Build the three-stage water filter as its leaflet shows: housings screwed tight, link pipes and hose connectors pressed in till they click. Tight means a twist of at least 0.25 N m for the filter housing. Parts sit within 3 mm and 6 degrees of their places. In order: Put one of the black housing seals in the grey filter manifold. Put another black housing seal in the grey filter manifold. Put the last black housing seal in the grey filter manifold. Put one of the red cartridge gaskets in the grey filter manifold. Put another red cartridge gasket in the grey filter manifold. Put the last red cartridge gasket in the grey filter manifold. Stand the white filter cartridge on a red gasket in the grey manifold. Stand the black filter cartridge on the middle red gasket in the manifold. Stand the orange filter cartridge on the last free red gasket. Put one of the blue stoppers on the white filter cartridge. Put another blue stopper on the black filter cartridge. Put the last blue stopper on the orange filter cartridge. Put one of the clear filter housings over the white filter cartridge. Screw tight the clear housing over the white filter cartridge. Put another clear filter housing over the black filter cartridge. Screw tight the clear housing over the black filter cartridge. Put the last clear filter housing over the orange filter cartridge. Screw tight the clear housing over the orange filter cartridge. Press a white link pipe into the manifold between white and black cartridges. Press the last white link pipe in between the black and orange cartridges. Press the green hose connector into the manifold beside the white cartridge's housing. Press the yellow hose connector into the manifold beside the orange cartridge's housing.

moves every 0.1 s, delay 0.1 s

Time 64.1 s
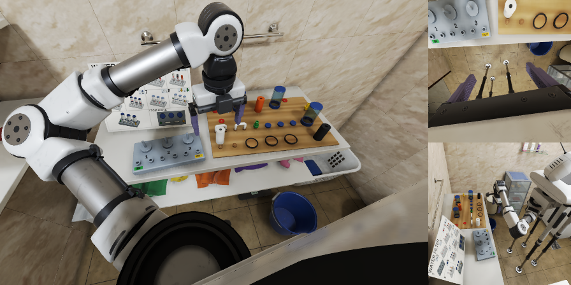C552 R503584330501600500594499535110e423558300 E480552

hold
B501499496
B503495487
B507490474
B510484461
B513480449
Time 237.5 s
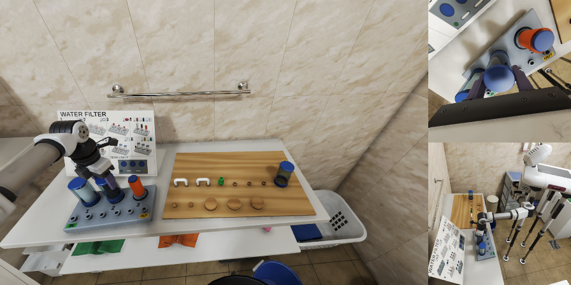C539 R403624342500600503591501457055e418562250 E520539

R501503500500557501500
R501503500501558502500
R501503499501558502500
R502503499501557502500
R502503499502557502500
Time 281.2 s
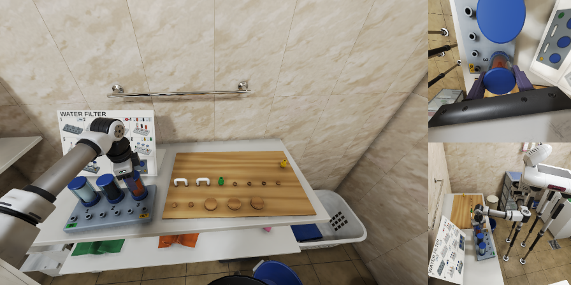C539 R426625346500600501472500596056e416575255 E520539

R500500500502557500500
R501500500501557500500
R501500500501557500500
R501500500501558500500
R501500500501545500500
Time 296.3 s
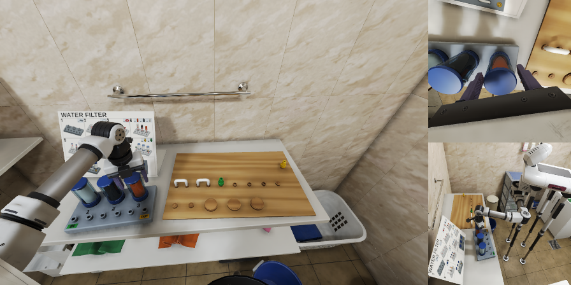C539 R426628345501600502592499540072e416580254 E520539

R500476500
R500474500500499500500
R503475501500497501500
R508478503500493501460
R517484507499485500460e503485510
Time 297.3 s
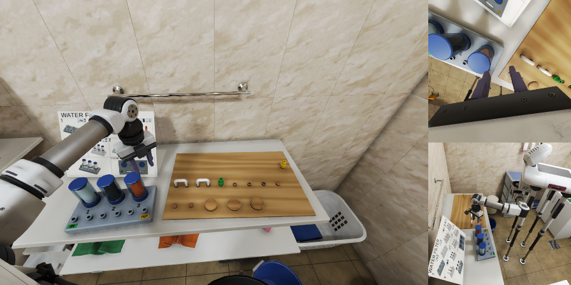C539 R440612351499600501566500575034e419564263 E520539

R535523514500469500500
R531527512500472499500
R527530511500475499500
R523530509500479500500
R519527507500483500500
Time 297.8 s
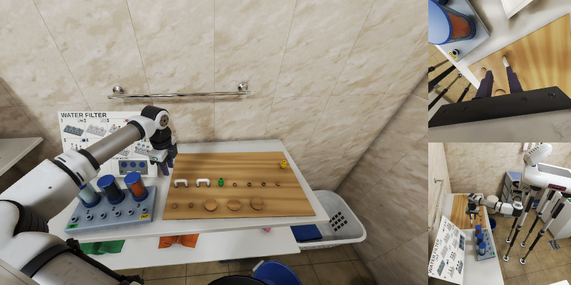C539 R458624358500600500518500598030e422566274 E520539

R515523506500487500500
R509516504500492500500
R504509502501496500500
R501504500
R500501500
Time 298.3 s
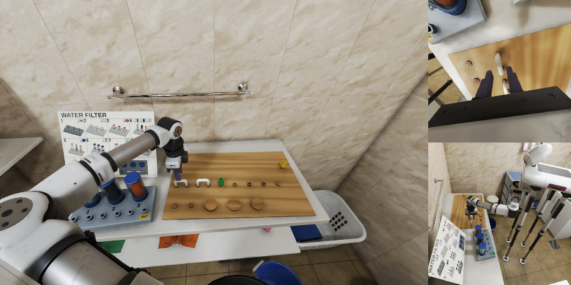C539 R464635361500600500497500600030e423570279 E520539

hold
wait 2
R500506500
R501512500
R502515500
R501514500
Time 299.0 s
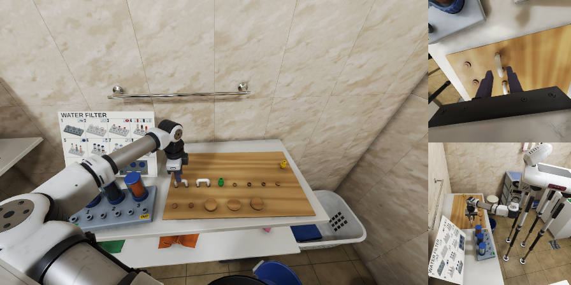C539 R464638361500600500497500600030e423571280 E520539

R500512500
R500508500
R500505500
hold
hold
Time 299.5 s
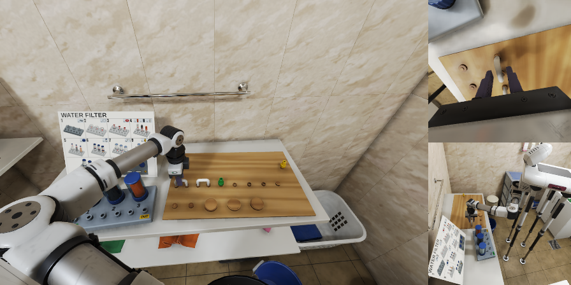C539 R465643361500600500497500600030e423574280 E520539

R500500500500500500477
hold
hold
hold
hold
hold
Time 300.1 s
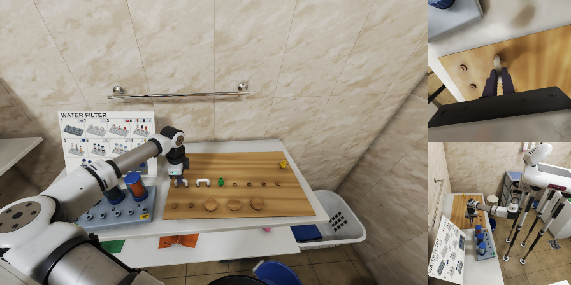C539 R465643361500600500497500600011e423574280 E520539

R500500500500500500495
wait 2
R500493500
R500485500
R500478500
R500475500
R500477500
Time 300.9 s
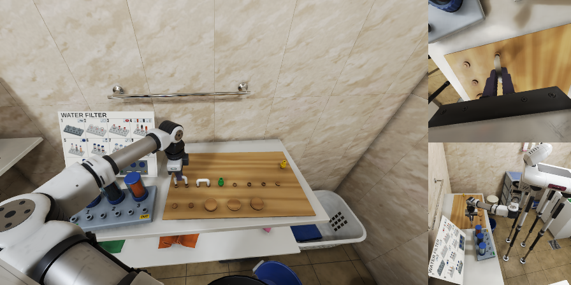C539 R465636361500600501497499600011e423571280 E520539

R500480500
R499486500
R499491500
R500496500
hold
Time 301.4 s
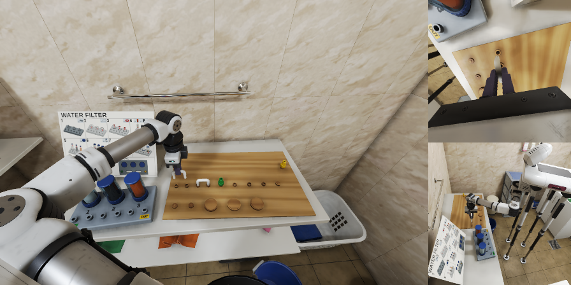C539 R465628361500600500497500600011e424567279 E520539

R500500500
hold
B499499501
B495494509
B488485522
B482476534
B479472539
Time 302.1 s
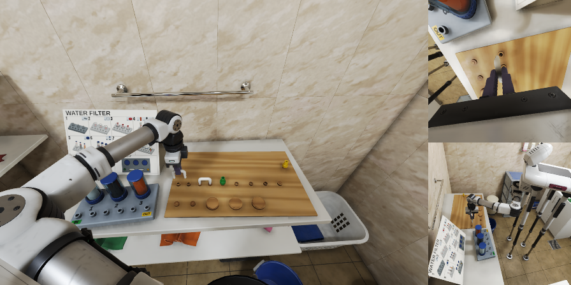C539 R465629360500600500497500600011e424566278 E520539

B481474535
B487482524
hold
R500501501499500500500
hold
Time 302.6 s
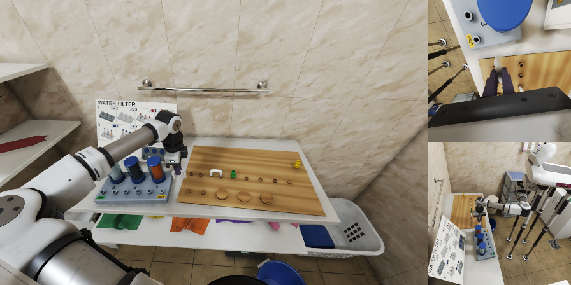C539 R464628361500600501497499600011e423567279 E520539

hold
hold
hold
hold
R500493500
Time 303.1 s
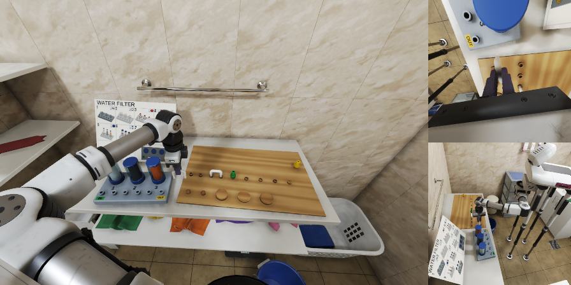C539 R465628361500600500497500600011e424566279 E520539

R498486499
R492484494
R484487488
R476490483
R469492480
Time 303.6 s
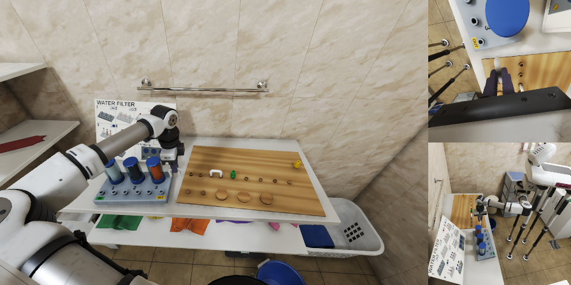C539 R461623358500600500497500600011e423564275 E520539

R462496479
R456499479
R451502482
R448504486
R447507491500500500500
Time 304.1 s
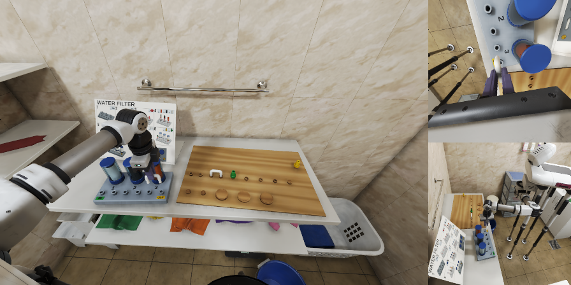C539 R440621348500600500497500600011e418564259 E520539

R449508495501501500500
R452508499
R456507502
R463507505
R471507505
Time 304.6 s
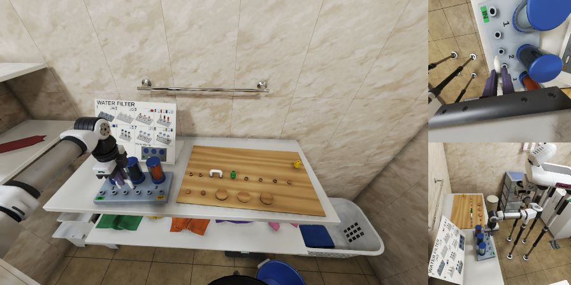C539 R414624346500600501498499600011e417568254 E520539

R482504504
R491502502
R496501501
hold
hold
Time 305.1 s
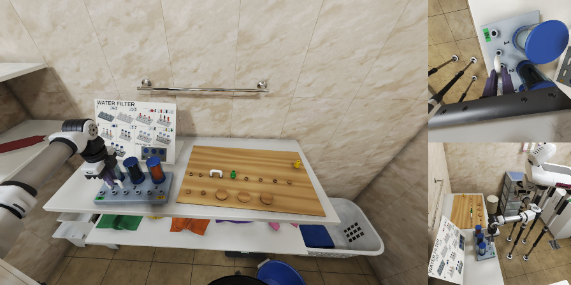C539 R405626347500600501498499600011e417570256 E520539

hold
hold
hold
R501499501
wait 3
R499507501
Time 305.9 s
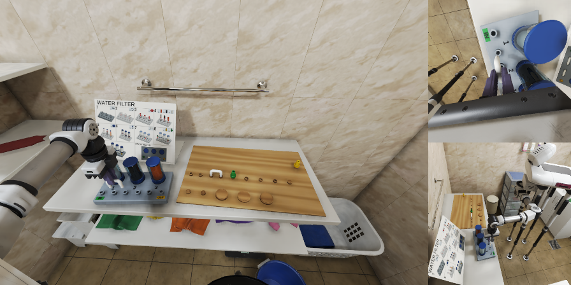C539 R405626347500600501498499600011e417570257 E520539

R499513502
R499518502
R499518500
R500515500
R500511500
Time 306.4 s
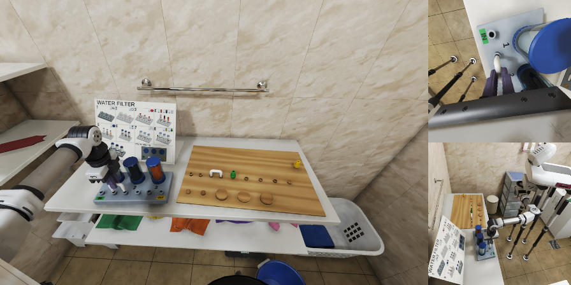C539 R405634348500600501498499600011e417573257 E520539

R500508500
hold
R500503500
R500500500
hold
hold
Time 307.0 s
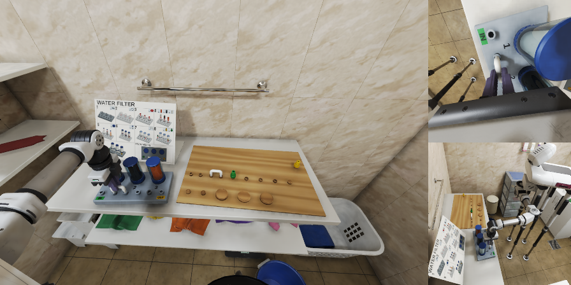C539 R405636348500600501498499600011e416575257 E520539

R500502500
R500504500
R500505500
R500504500
R500505501
R500506501500500500500
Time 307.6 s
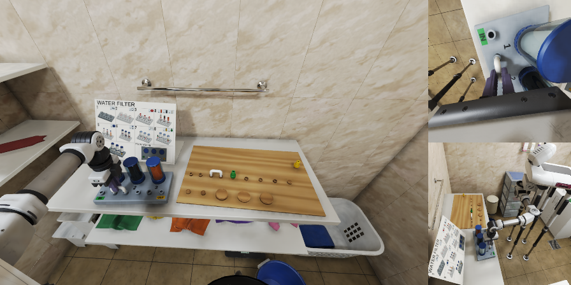C539 R405638348499600501498499600011e416575257 E520539

hold
hold
R500504501
R500502501
R500500501
R500499501
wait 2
R500500501
R500501501500500500519
R500502501
hold
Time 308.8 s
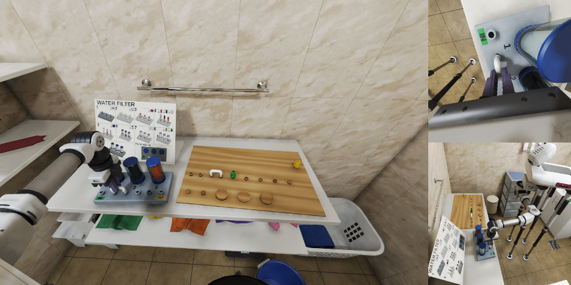C539 R405638348499600501498499600011e416575257 E520539

hold
hold
hold
R500497500
R501487500
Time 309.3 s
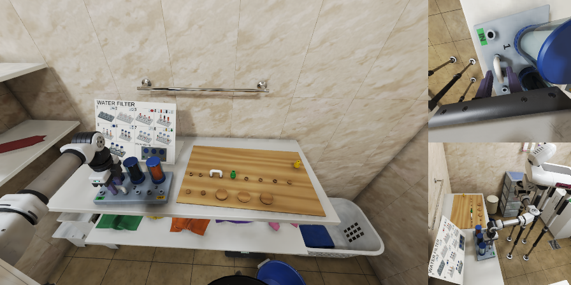C539 R405638348499600501498499600030e416575257 E520539

R501474500
R503464501
R507461502
R513460504500501500500
R520462505
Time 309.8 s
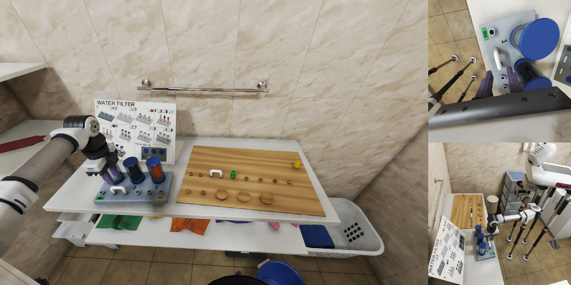C539 R407622349499600501498499600030e417568257 E520539

R529470507500501500500
R538478510500502500500
R545487512499502500500
R549494513499502500500
R553501514500502500500
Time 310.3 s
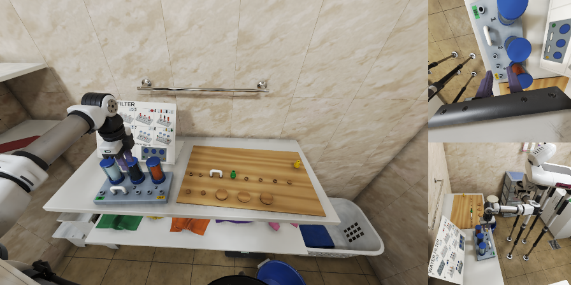C539 R426610353499600501501499600030e420560262 E520539

R554506515500502500500
R554510515500502499500
R553513514500502499500
R552515514500502499500
R552517514500503500500
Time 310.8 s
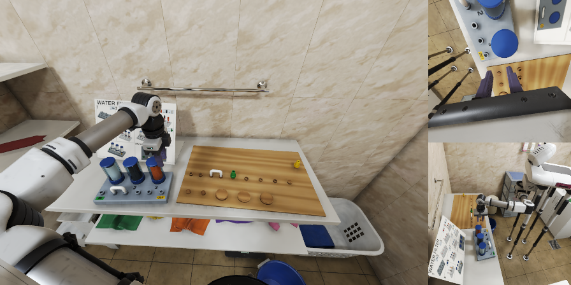C539 R454614361500600501505499600030e423560273 E520539

R551519513
R551521513500502500500
R550521514500502499500
R550522514500502499500
R548522512500502500500
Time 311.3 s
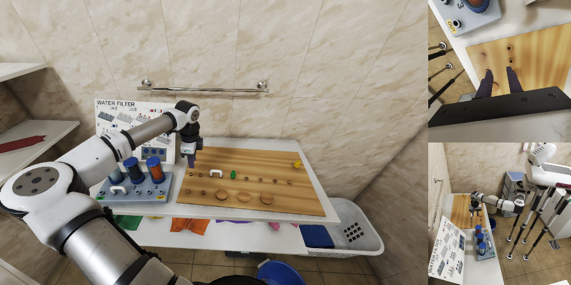C539 R481625368500600500508500600030e430563290 E520539

R544521511500502500500
R538518510
R531515508500501499500
R520510506
R510506503501501500500
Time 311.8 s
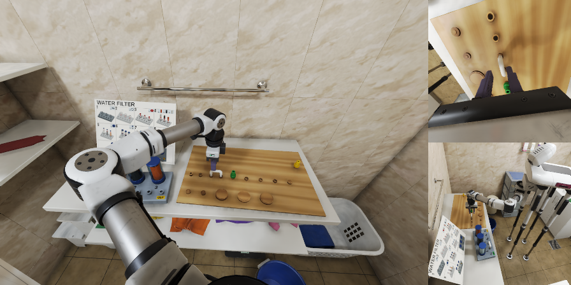C539 R502634373500600500511500599030e440568305 E520539

R504502501
hold
R500500500
hold
R500501500
R499506500500499500500
R499512500500498500500
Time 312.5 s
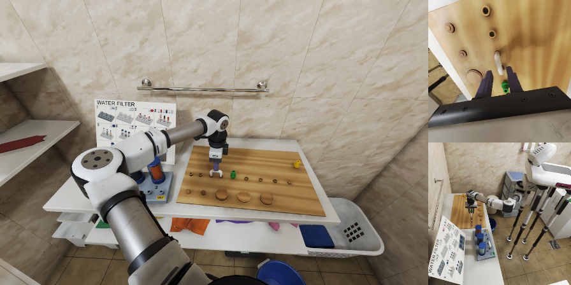C539 R503635374500600500512500599030e441568307 E520539

R499515500
R500514501
R500511500
R500508500
R500505500
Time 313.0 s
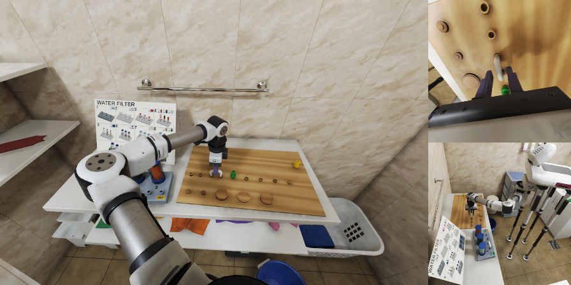C539 R503642374500600500510500600030e441572307 E520539

hold
R500501500
R500500500500500500477
hold
hold
hold
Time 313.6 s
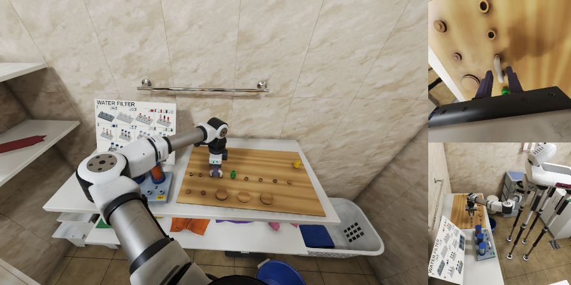C539 R503643374500600500510500600029e441572307 E520539

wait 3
R500500500500500500495
hold
hold
R500492500
R498483499
R491479493500499500500
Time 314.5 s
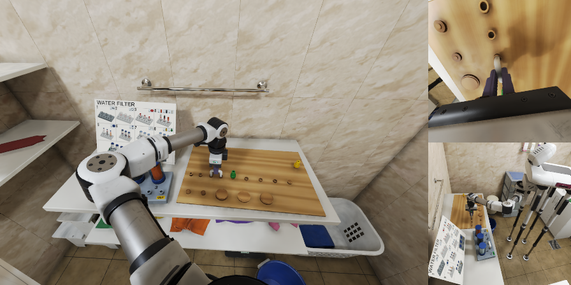C539 R503642374500600500510500600011e441572307 E520539

R483480486
R474483480500499500500
R467486476499498500500
R460488474499498500500
R455490474500498500500
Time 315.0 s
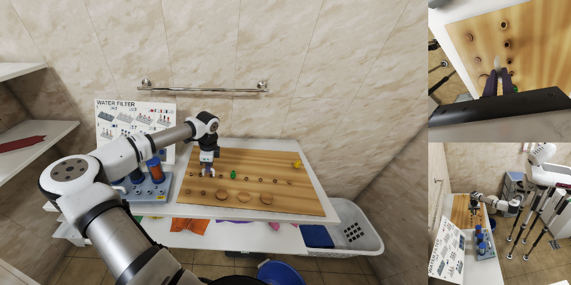C539 R492633366500600501508499600011e433566297 E520539

R451492474500498500500
R449494476500497500500e479500455
R448495480e483501458
R447496483499498500500e487502463
R446496486499497501500
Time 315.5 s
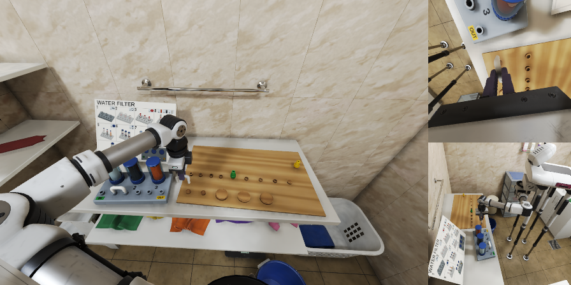C539 R467628353500600501504499600011e422565274 E520539

R446497489500497501500
R448498493
R452498496500498500500
R459499498500498500500
R467499499
